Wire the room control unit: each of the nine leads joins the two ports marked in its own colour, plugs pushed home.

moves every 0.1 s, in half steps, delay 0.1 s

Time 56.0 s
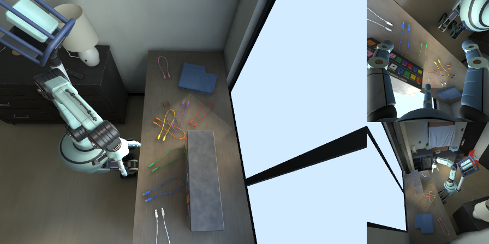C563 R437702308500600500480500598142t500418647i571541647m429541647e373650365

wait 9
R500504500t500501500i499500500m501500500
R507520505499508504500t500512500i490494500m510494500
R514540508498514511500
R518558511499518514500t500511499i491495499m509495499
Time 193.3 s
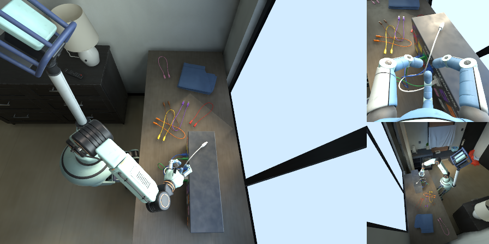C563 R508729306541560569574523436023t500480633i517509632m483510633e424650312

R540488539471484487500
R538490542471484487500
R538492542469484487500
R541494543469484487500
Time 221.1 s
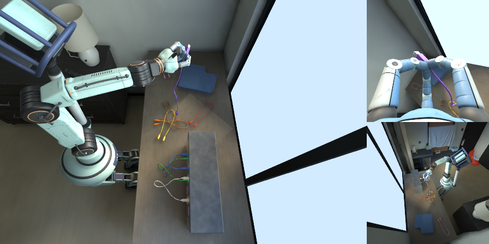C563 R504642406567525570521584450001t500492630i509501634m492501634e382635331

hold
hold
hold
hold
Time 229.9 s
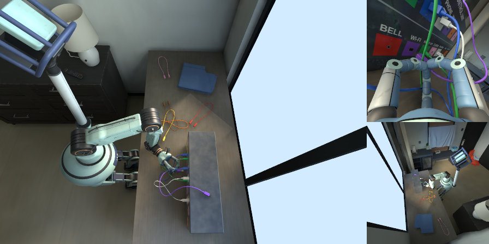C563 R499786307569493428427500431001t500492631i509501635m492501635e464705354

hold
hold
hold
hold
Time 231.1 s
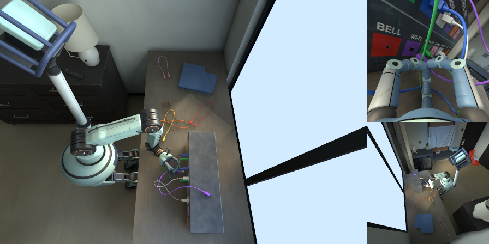C563 R501787306569496427428504431001t500492631i509501635m492501635e464703353

R518502497508498499500
R514502497
R512500500
R510500500
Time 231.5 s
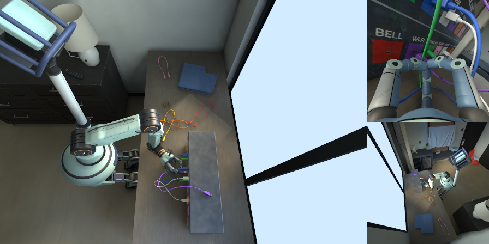C563 R504787306569499428428508431001t500492631i509501635m492501635e463701352

R510500500
R510500498t500505497i484495488m515494489
R510500498t500506496i482494487m516494488
R508500499t500507495i481493485m517493486
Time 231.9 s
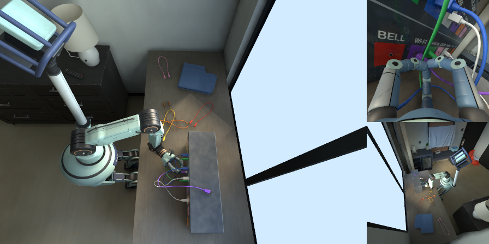C563 R506787306569499428428508431001t500492631i509501635m492502635e463701352

R506500501
hold
R506500499
hold
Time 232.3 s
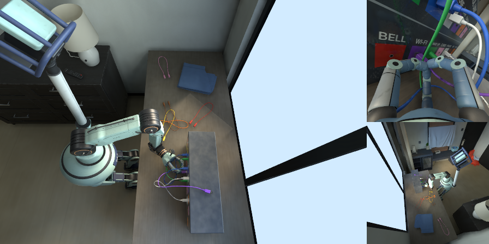C563 R506787306569499428428508431001t500492631i509501635m492502635e463701352

hold
R508500501t500508494i479492482m520491483
R513500502t500514489i473488473m526488474
R515500503t500515487i471487469m528487470
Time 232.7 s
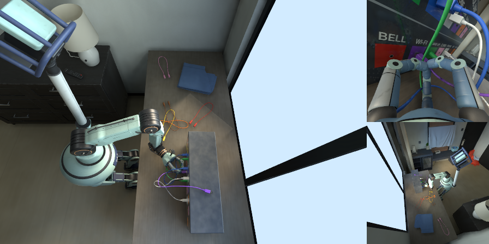C563 R506787306569499428428508431001t500492631i509501635m492502635e463701352

R516500501t500515487m528486470
R518500501i470486469
R520500500500500500500
R518500501
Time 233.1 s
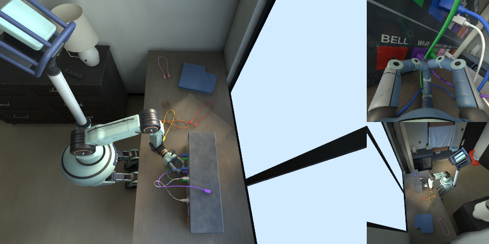C563 R508787306569499428428508431000t500494630i509502635m492503634e463701352

R520500500
hold
R518500499
R512500498t500514488
R506500499
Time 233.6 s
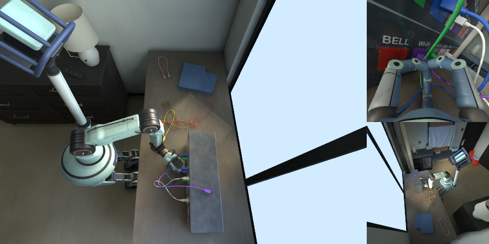C563 R508787306569499427428508431000t500494630i509503635m492503634e463701352

R504500499
R502500500
hold
hold
R500500498t500513489i473487472m526487473
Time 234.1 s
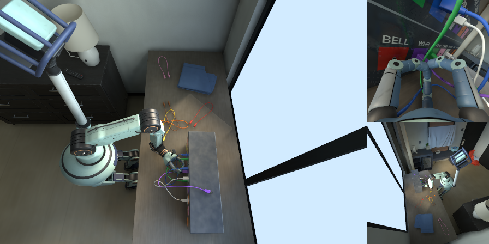C563 R508787306569499428428508431000t500494631i509502635m492503635e463701352

R496500499t500503496i485494485m513494486
Rt500491502i502504495m497503496
Rt500487503i508508497m491507498
R494500499t500487503i510509498m490509499
R492502501t500489502i508507501m490508501
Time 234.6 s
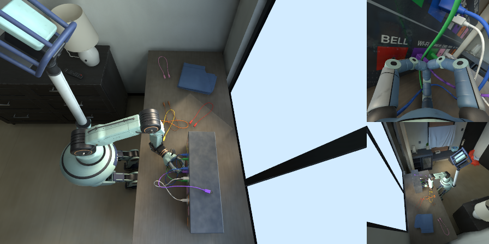C563 R507787306569499428428508431012t500485632i512506631m488506632e463701352

R492502503t500493501i503503501m492506500
R489500504
R481500510i500499501m494504501
R474502515t500500501i500499499m496502501
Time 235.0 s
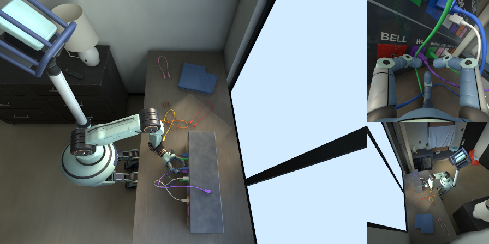C563 R505787307569499428428508431025t500478632i517511632m483510631e463701352

R457502520t500505498i496497497m502498499
R440496525t500509496i492495495m507494497
R432472529499502504500t500512494i488493492m511492493
R438440526498504511500t500508496i491495495m509494495
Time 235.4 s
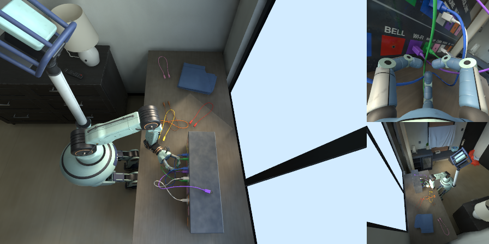C563 R495786312569500428428507431015t500483630i513507629m486508630e460699360

R451416519497504515500t500495503i506504504m495503504
R464402515495504517500
R480396512495504519500
R495394507498500521500
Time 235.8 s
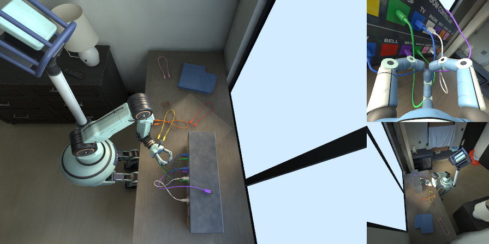C563 R485768316567506426426497432018t500482632i514508631m486508631e447674361

R518396499500494520500i502501501
R539404491500488520500
R553418480502480522500
R560432473502474522500
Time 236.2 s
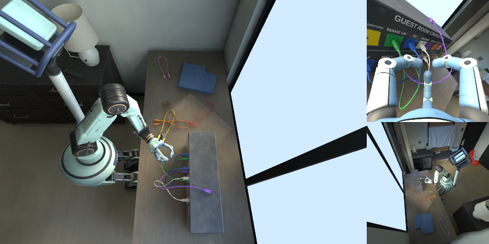C563 R489749316569516429431487429023t500480632i517510632m483509632e430655351

R557440469504470520500
R553450466503468518500
R548456465504468520500
R546460463504468522500
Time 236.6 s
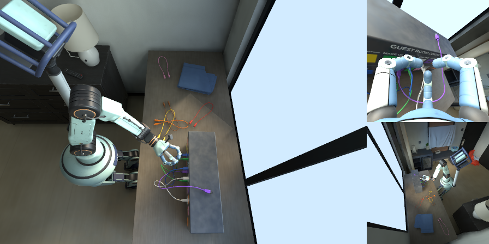C563 R502735309580529448453478415023t500480632i517510632m483510632e408640337

R544464463502470524500
R546468461503474526500
R545476459502478530500
R545482455502480532500
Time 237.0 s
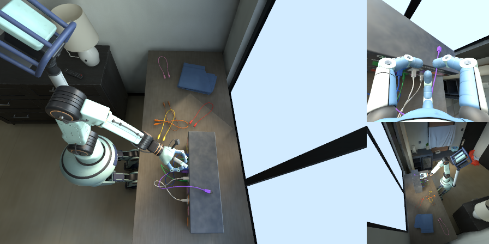C563 R512727301582545465476473407023t500480632i517510632m483510632e401638334

R544490453502484532500
R543496449500486535500
R541502448500486535500
R539506446502484532500
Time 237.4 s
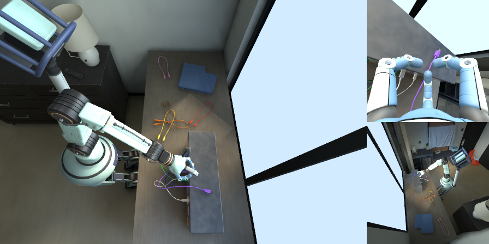C563 R521726290572565475495469405023t500480632i517510632m483510632e408640330

R537508446502484530500
R532512453501486528500
R526522463500492520500
R520530474501494514500
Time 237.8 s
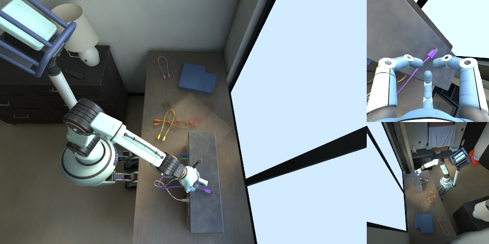C563 R528728281560578482510471405023t500480632i517510632m483510632e418645324

R514532487
R507528495
R502516500
hold
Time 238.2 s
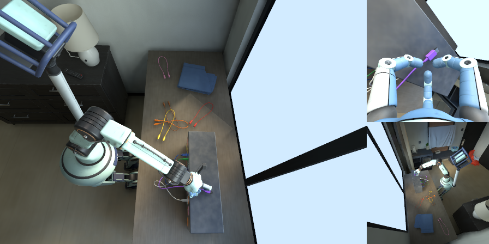C563 R531734277555582484515472405023t500480632i517510632m483510632e424649321

hold
hold
R515516493500498500500
R526530485500496500500
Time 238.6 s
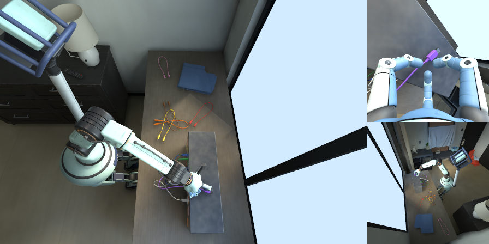C563 R531735277555582484515472405023t500480632i517510632m483510632e424649321

R524532487500496500500
R515522493
R506516499
R502510500
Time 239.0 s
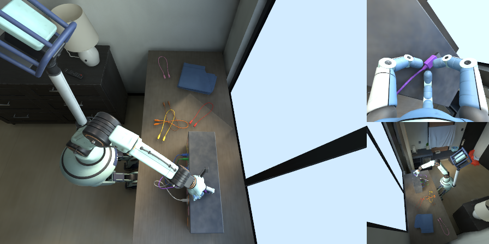C563 R536740275556582485517472406023t500481632i517510632m484510632e430653318

R502510500
R502512500t500505501i496498500m504497500
hold
Ri496498500
Rt500505500i496498500m504497500
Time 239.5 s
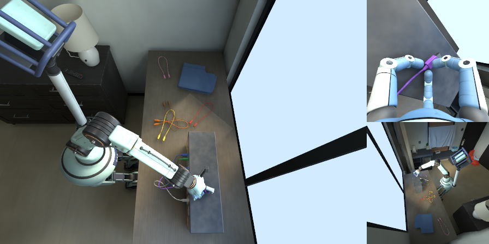C563 R535741275556582486517472405018t500483633i515509632m486509633e430653318

Rt500505500i496498500m504497500
Ri496497500m504497500
Rt500505500i500501500m499500500
Rt500502498i498500499m502499498
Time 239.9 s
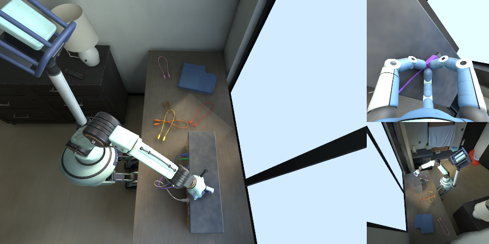C563 R535741275556582485517472406010t500487633i512506632m489506633e430653318

Rt500504497i495498497m505497496
Rt500502497
hold
R504504499t500503498i497498499m504497498
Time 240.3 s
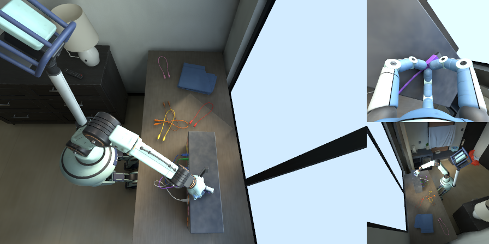C563 R535741275556582485517471406008t500488632i511506631m489506632e430653318

R504496499
R504490499
R500484500m504498497
R498480500t500504498i498499500m505497497
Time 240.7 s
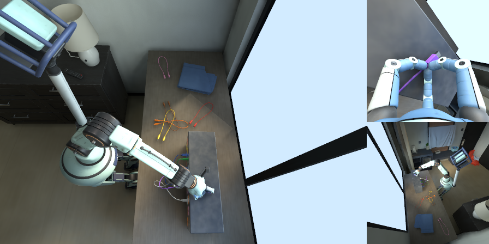C563 R536739275556582485517472406006t500489632i509505630m491506632e430653318

R500478500m505496496
R500480500i497498499
R500486500t500505498i496498498m506495496
R500492500t500505497i496498498m507495495
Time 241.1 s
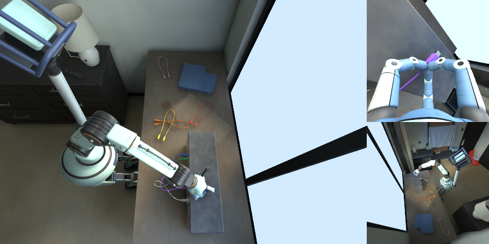C563 R536735275556582485517471406003t500490632i506503629m491506632e428652318

hold
Rt500505497i497498499
hold
hold
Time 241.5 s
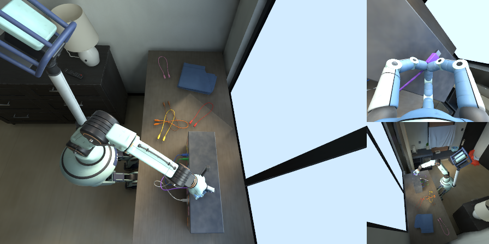C563 R536735275556582485517471406002t500490632i506503629m492506632e428652318

hold
hold
hold
R467494500500498500500t500506496i496498497m508494494
R433488500502496498500t500507496m509494494
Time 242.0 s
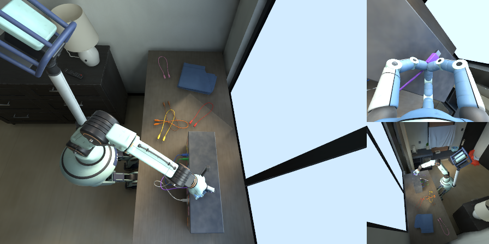C563 R535735275556582485517472406002t500490632i506503629m492506632e428652318

R407486503501494496500
R397494505504492497500t500508495i494497496m510493492
R393506504504490497500
R393522504503488495500t500508494i493496495m511492491
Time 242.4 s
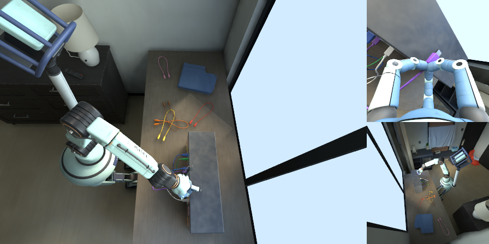C563 R512733276559580490522472406001t500491633i505503629m492507633e411642323

R407550505505486493500t500509494i492495495m512491490
R428576505506486491500t500510493i492495494
R456594504506488491500t500508494i493496495m511492491
R481594506504490489500t500507495i495497496m509493492
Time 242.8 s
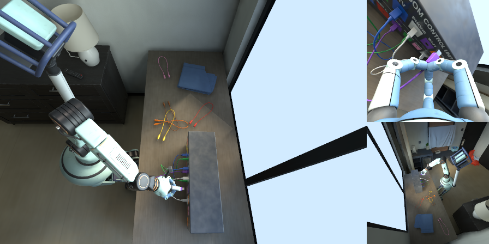C563 R497747277566575499529474408001t500491633i505503630m492506633e410642321

R495584507500492490500
R505564505499494492500
R515540505499496496500
R521520502
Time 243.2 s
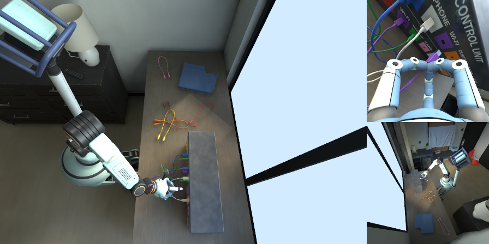C563 R497761278570571502531473409001t500491633i505503630m492506633e417646315

R516506501
hold
hold
hold
hold
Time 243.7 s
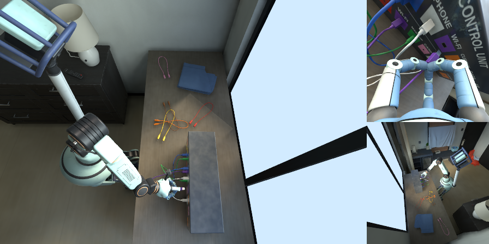C563 R500762278570571502531473409001t500491633i505503630m492506633e420648313

R508498501498500502500
R514496501495502505500
R519494503493504507500
R519494503493504505500
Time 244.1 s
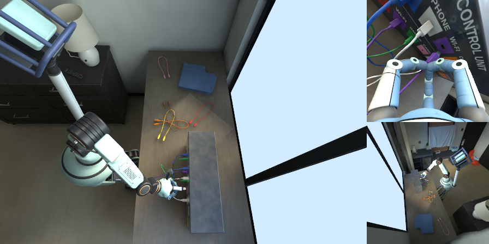C563 R503762279568574499531471409001t500491633i505503630m492506633e420648315

R517496503
R512498500
R510500500
R510500500
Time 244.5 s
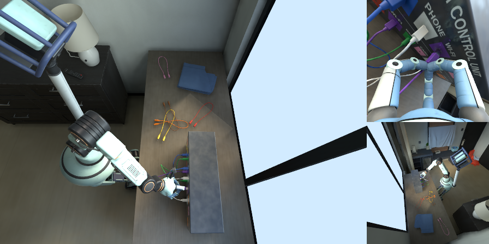C563 R505761279567574497530470410001t500491633i505503630m492506633e421648316

R508500501
R510500500t500508495i494496496m510492492
R512500500t500509494i493496495m511492491
Rt500510493i492495494m513491489
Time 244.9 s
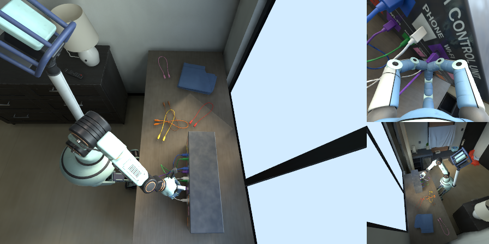C563 R507761279567574498530470410001t500491633i505503630m492506633e422648315

R508500501
R506498501500502500500
Ri491495494
hold
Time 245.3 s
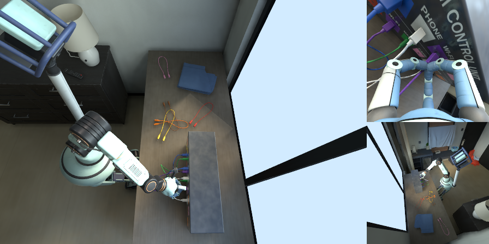C563 R507761279567575497530470409001t500491633i505503630m492506633e422648316

hold
hold
R510500500t500515488i486492487m519488482
R512500500t500519484i481489481m524485475
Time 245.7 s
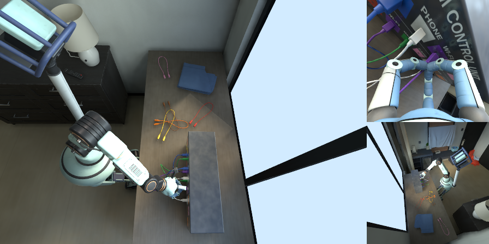C563 R507761279566575497530470409001t500491633i505503630m492506633e422648316

R516500499t500520483i481489480m524485474
R518498499
R520498500
R522498500
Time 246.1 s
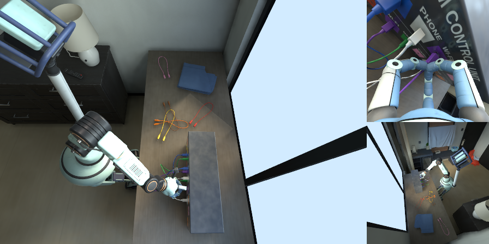C563 R508761279566575497530470409000t500491633i504503629m492506633e422649316

R524500500
R520498498i482489482
hold
hold
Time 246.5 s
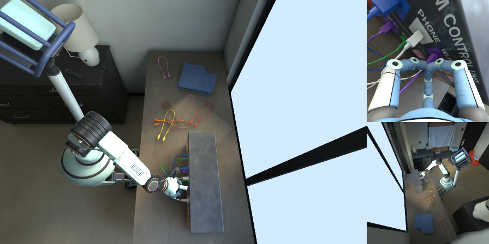C563 R509761279566575497530470409000t500491632i504503629m492506633e423649316

R514500499
R508500499
R504500499
R502500500
hold
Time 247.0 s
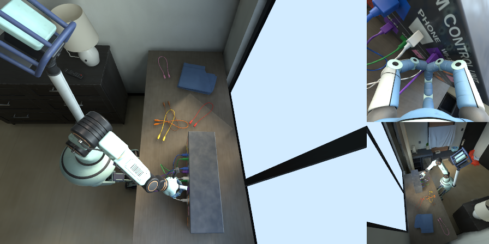C563 R509761279567575497530470409000t500491633i504503629m492506633e423649316

hold
R500500498t500517486i484490484m522486477
R498500498t500507493i494496494m511492488
Rt500494499i508504502m497500497
R496500499t500490500i513507504m491503500
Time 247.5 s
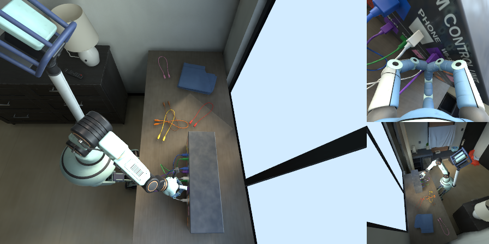C563 R508761279567574497530470409001t500491632i505503629m492506633e423649316

R494498499t500488501m490504500
R494498499t500492501
R492500499t500498500m497502500
R488498500
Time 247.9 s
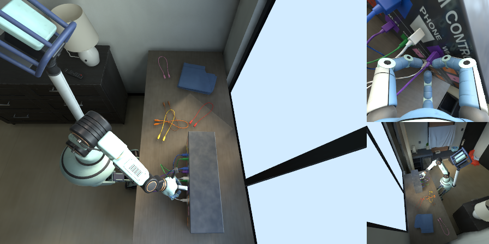C563 R507761279567574497530470409024t500479633i517510633m483510632e422648316

R482496499
R476492502
R467476508500496502500
R457460520500494502500
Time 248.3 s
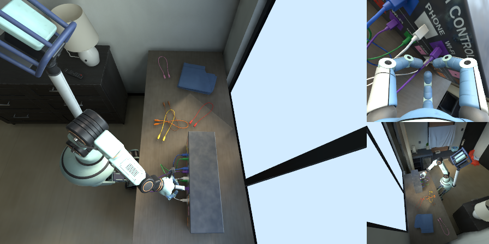C563 R503759279567575497530470410023t500480632i517510633m483510632e420647317

R454458547501488506500
R455466575502480510500
R458476593503474514500
R461486599503472516500
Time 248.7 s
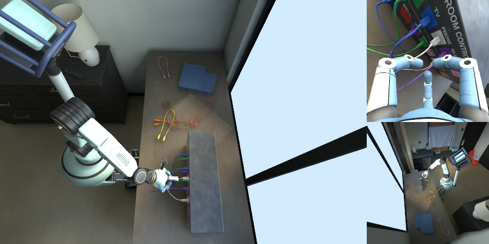C563 R491751294561579507544473414023t500480632i517510633m483510632e405640327

R464496600503470518500
R466502602504470520500
R468510604504470522500
R471516605504470524500
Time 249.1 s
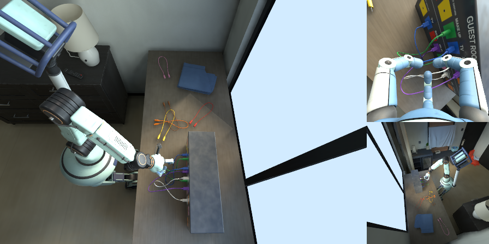C563 R484751314549585518562480424023t500480632i517510633m483510632e399638331

R474520602502470524500
R478524600503470526500
R481528595503470526500
R487530592503470526500
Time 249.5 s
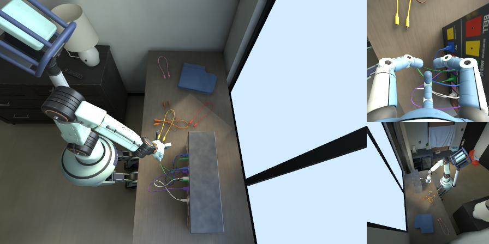C563 R477757338525593528581496441023t500480632i517510633m483510632e401638334

R489532592501472528500
R492534589501474528500
R494536587499474529500
R496538586499474529500
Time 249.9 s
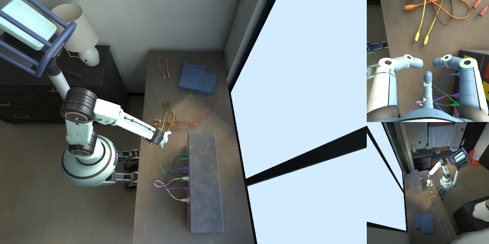C563 R475763355502595530589512457023t500480632i517510633m483510632e410641335

R495540584497474527500
R496542586497474527500
R496544586495476527500
R495546584493476528500
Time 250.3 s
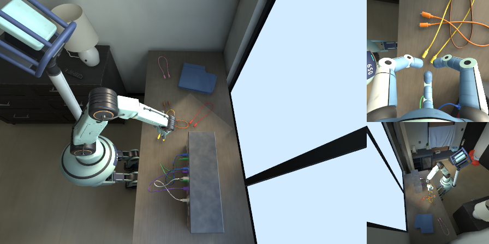C563 R473772374477594525592530474023t500480632i517510633m483510632e426650343

R496546586493476528500
R494548589493478528500
R491546583493480526500
R490546575494480523500
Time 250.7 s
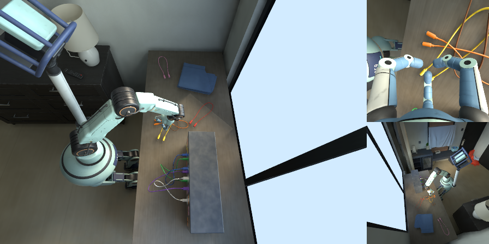C563 R471782392454588513587548487023t500480632i517510633m483510632e441665356

R488548557495484517500
R489548539498490511500
R489540518499496506500
R493530505500500502500
